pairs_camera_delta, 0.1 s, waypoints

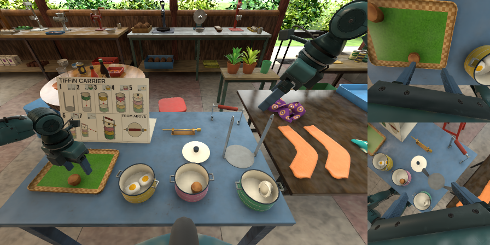R 250 -73 452, -31 55 78, 63 -49 60, 110. L -360 158 541, -1 78 63, 98 14 -16, 64. Base. Head 0 40. Camera 1385, 0 -77 -64

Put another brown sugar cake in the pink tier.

R: position x=+0 y=+0 z=+0 rotation rx=+0.1 ry=+0.6 rz=-0.3 | L: position x=-39 y=+1 z=+5 rotation rx=+0.1 ry=+4.0 rz=+3.3 | base forward=+0 left=+0 turn_left=+0.0 | head pan=+0.1 tilt=+0.0
